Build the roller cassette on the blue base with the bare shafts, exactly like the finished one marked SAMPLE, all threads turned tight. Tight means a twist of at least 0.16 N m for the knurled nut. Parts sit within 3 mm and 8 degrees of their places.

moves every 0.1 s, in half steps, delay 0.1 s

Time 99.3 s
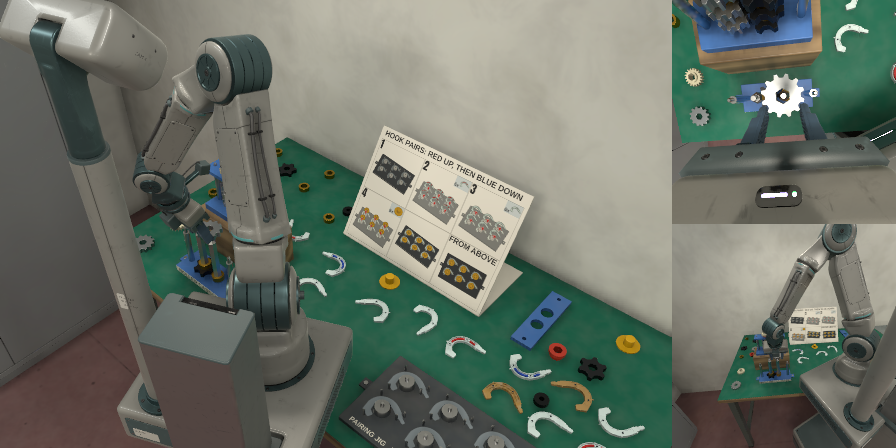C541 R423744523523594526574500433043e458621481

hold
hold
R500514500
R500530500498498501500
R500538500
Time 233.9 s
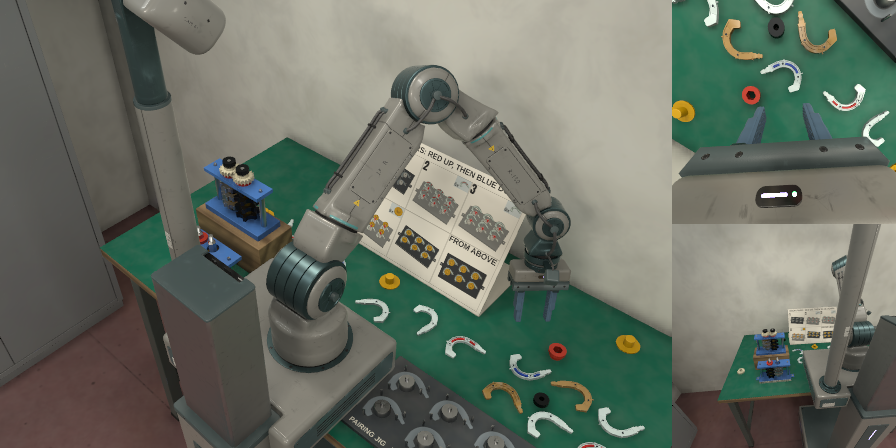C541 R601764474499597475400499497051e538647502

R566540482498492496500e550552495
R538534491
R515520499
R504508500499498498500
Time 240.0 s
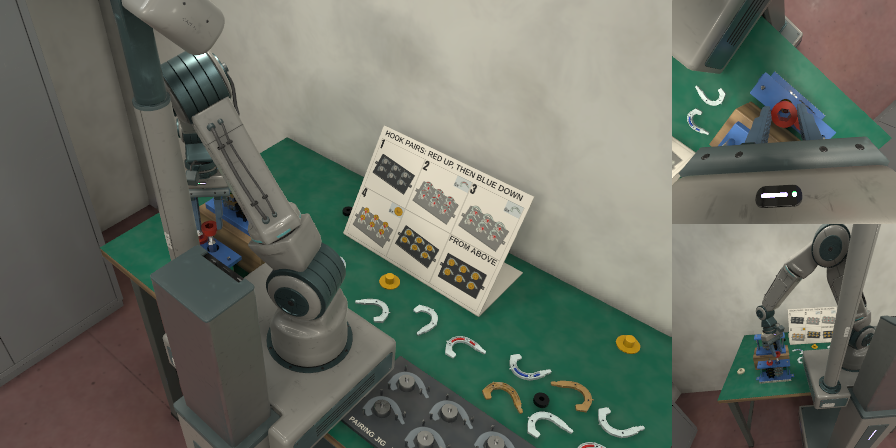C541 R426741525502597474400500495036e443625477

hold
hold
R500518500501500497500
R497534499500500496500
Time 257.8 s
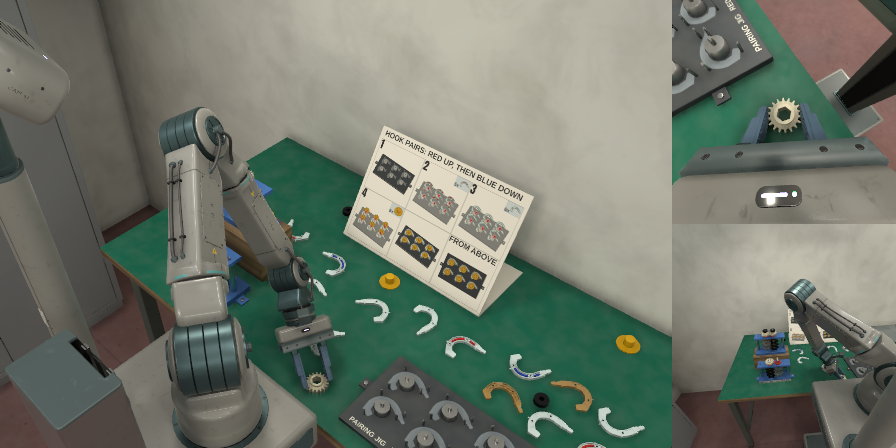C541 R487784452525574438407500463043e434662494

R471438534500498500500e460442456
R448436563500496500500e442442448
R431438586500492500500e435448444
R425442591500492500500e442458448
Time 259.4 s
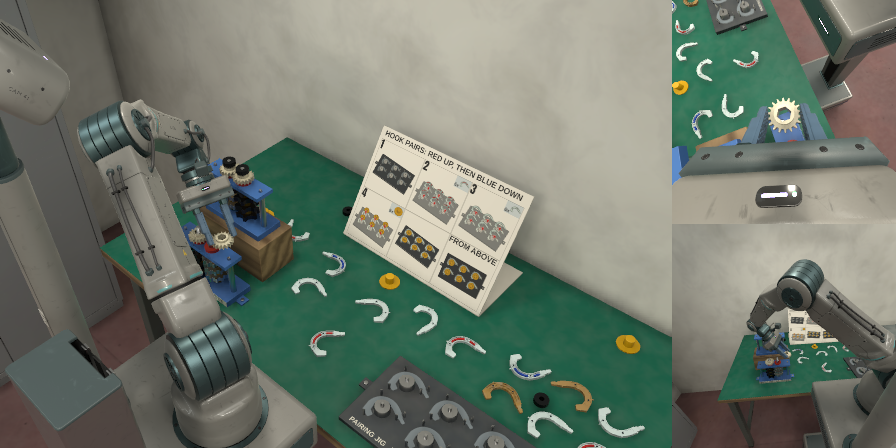C541 R434740517535574443415500448043e408648476

R461512546500496500500
R484528520
R499524503
hold
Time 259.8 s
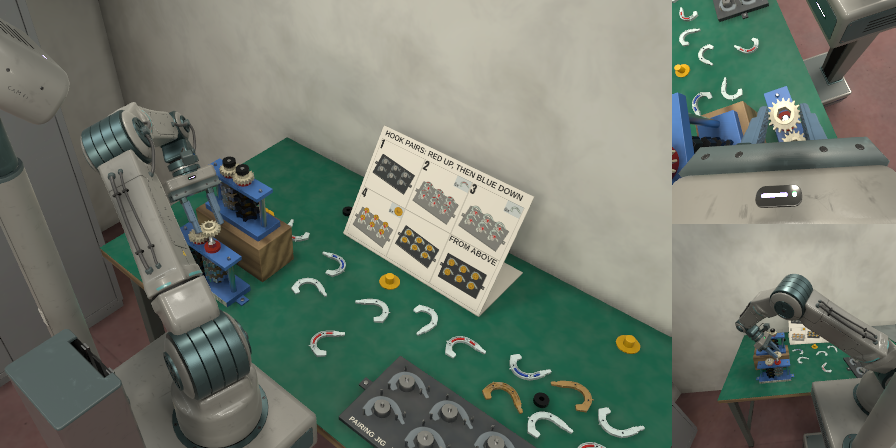C541 R427743525537574444416500446043e406656481

R500500500
hold
hold
R499516498
R497530499500498500500
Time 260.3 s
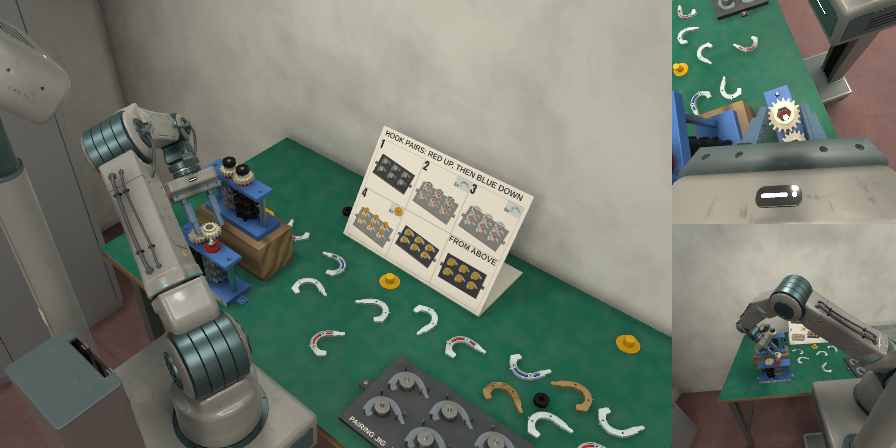C541 R427743525536574444416500446043e406656481

R497538499498498501500
R500536500
R502530499
R502526499
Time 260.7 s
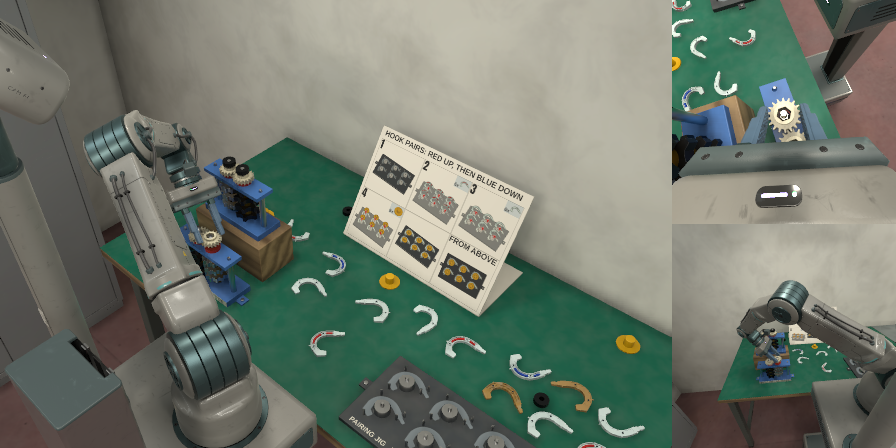C541 R427751525537574443416499445043e405660483

hold
R500506500
hold
hold
R500500500500500500510
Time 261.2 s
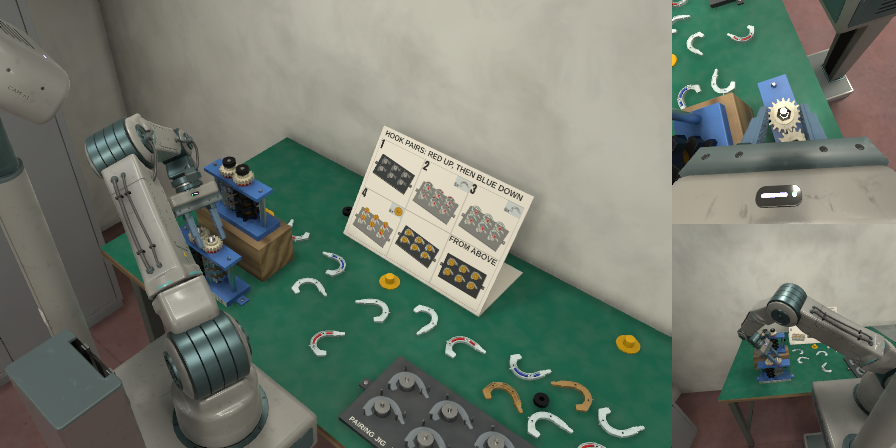C541 R427753525537574444416499445043e405662484

hold
hold
hold
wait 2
R499474498e496488489
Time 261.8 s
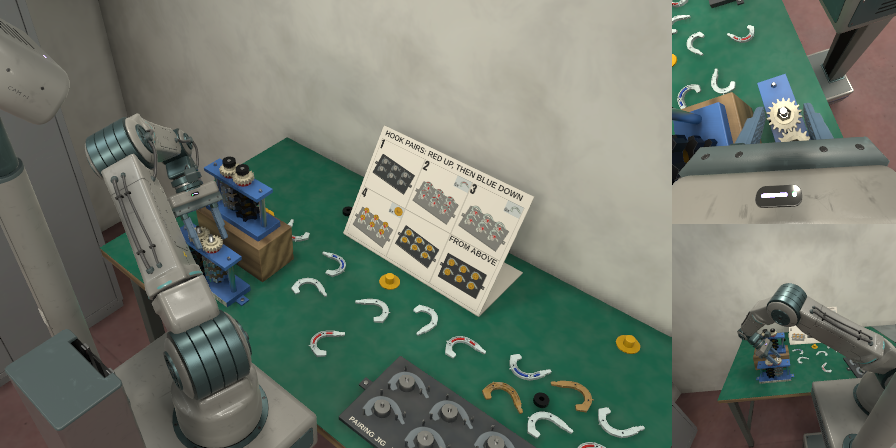C541 R427753525537574444416499445053e405662484

R500446500
R506410503503496501500
R517392511503492501500
R535382526503484501500
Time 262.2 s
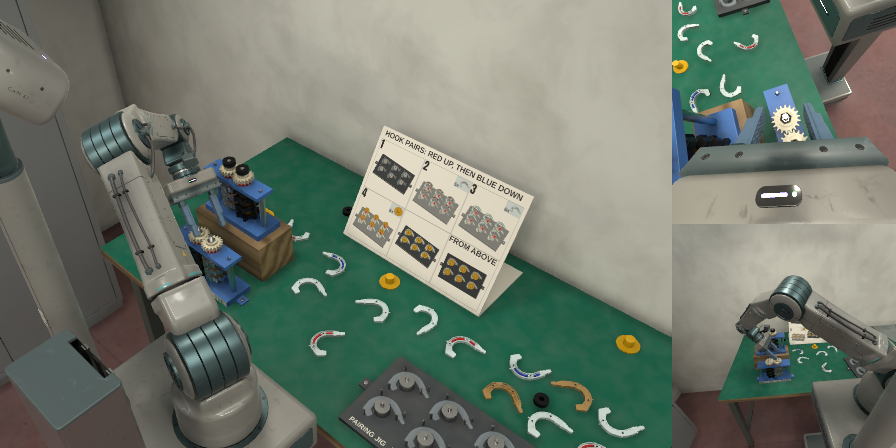C541 R428741526537575445417500444053e406657481

R553386539501476502487e528462485
R574396555502466504500e531470490
R586410565504458503500
R597434577505452504500
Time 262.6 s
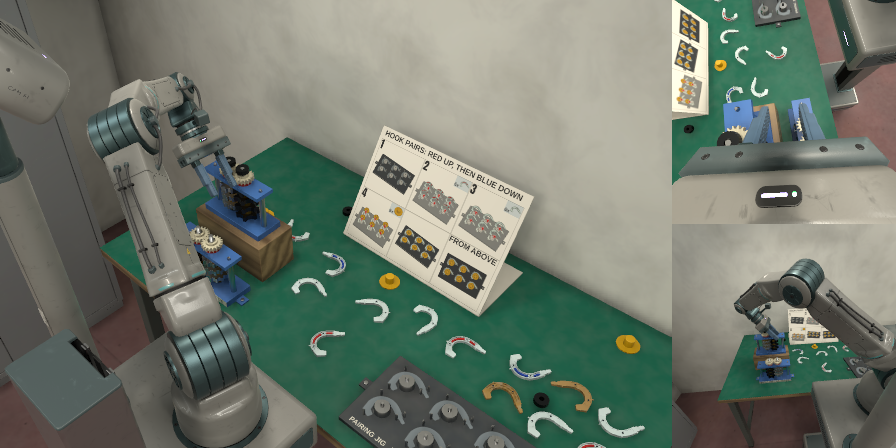C541 R439719534545577454429499429040e411648477

R606462586505446504500
R609498591506444506500
R605530588506444506500
R598560583504448507500e537520530
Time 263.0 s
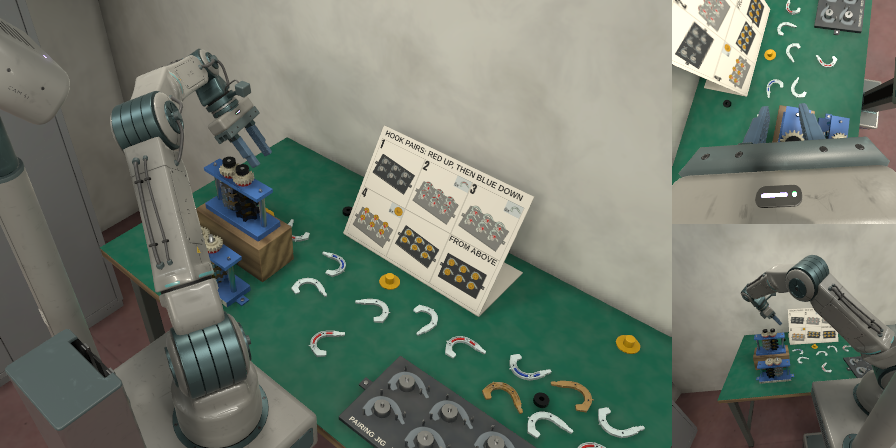C541 R460713551555580474459499409040e421646480

R593580579503452505500
R587590576503454505500
R583592573504454507500
R582594571504454507500
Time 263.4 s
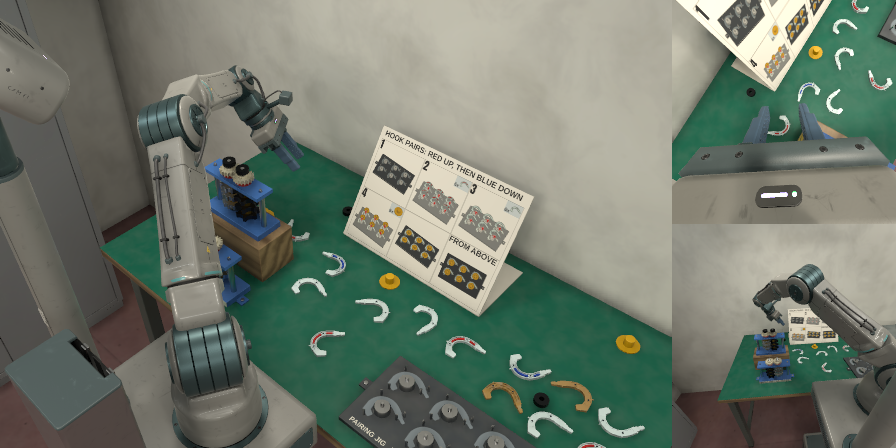C541 R480730568556583496494499400040e432653488

R581594572502456508500
R581596572501456506500
R581596572501456506500
R574598564501458506500
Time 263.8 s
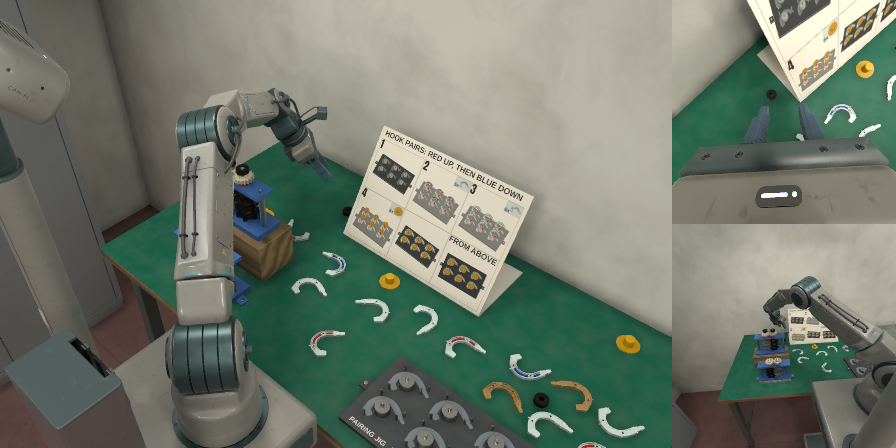C541 R496749582551585512524499403040e445664497

R565600556501464506500
R544602540500474504500
R525598525501484502500
R508580511
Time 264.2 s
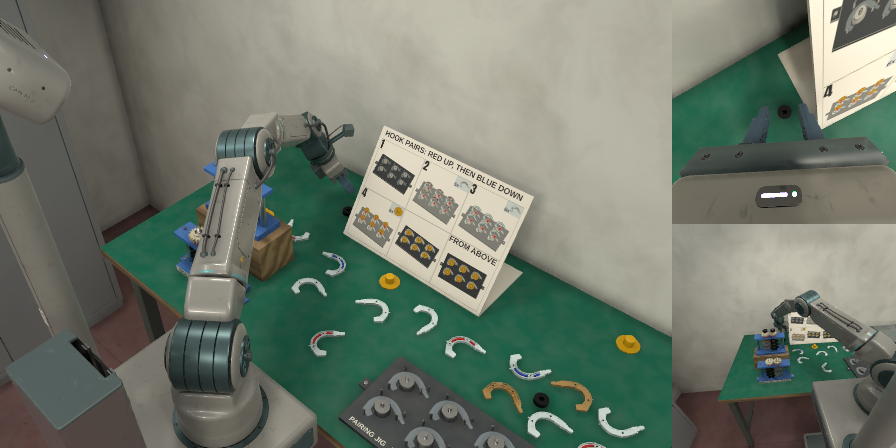C541 R506768591546587521542500409040e457679502

R501558502
R500530500
R499512498
hold
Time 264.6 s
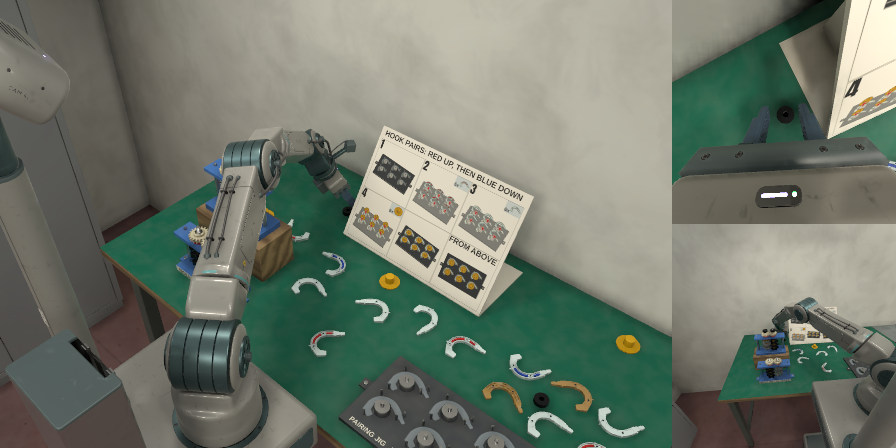C541 R507775591546586521543500410040e457684504

hold
hold
R500522500
R499544498499498503500
R499556498
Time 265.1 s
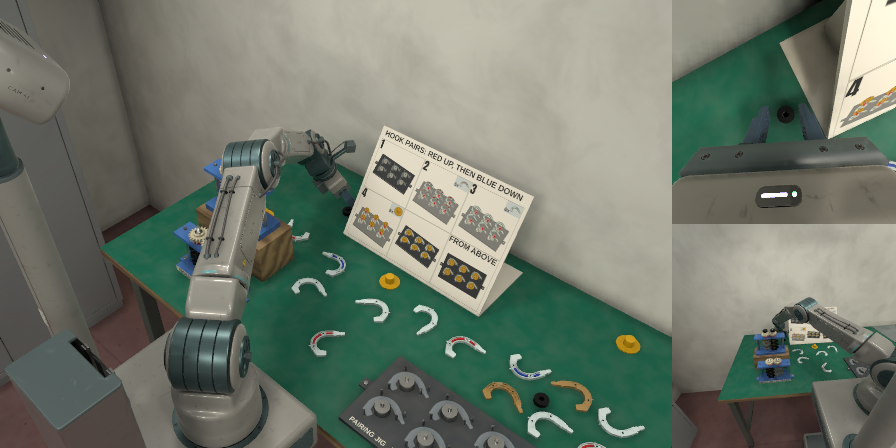C541 R506776591546586522543500410040e457684504

R501544497
R499524498
R500508500
hold
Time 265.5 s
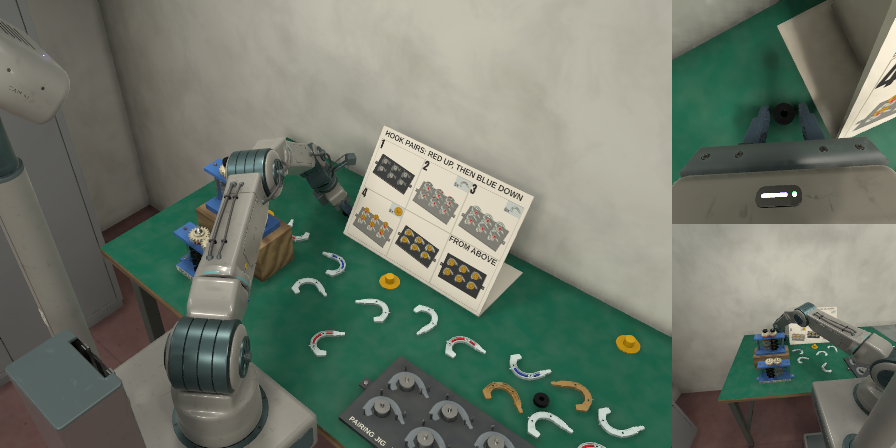C541 R506785591544587522543500410040e458690505

R500500500500500500460
hold
hold
R500500500
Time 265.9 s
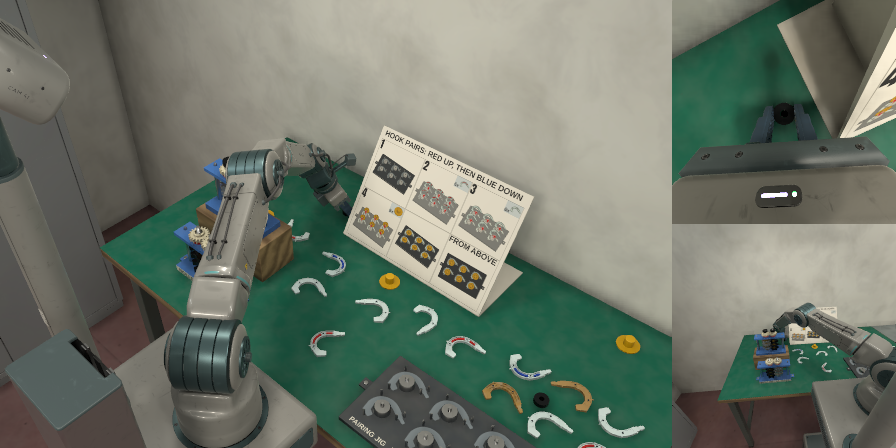C541 R506786591544587522543500410027e458690505

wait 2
R502476499e492484498
R499446498
R493408492
R482390480
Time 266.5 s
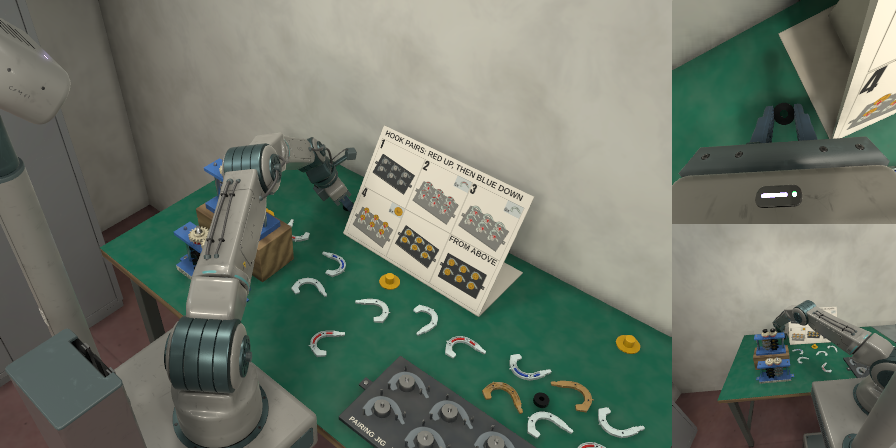C541 R506779591544587522543500410027e457687504

R465384462
R446394443500498500500
R433404427
R428410419497496499500
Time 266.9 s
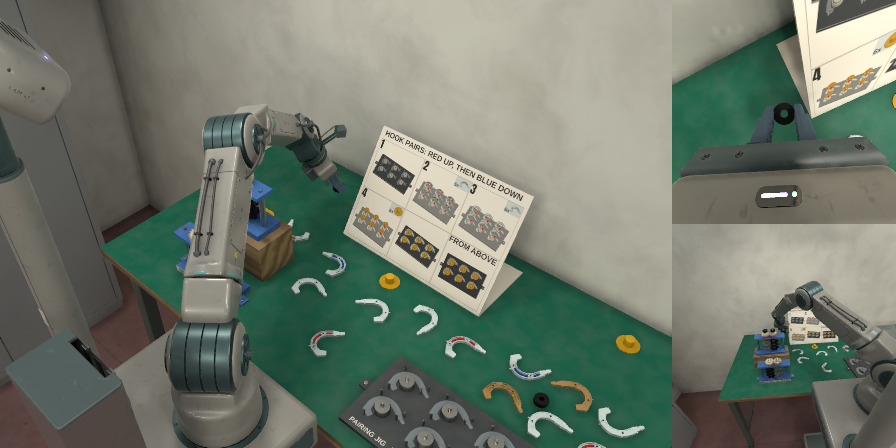C541 R498757583544587523544501410027e452666497

R424414416497496499500
R423416414e446404418
R423416414498498501500e449412411
R423416414498496501500
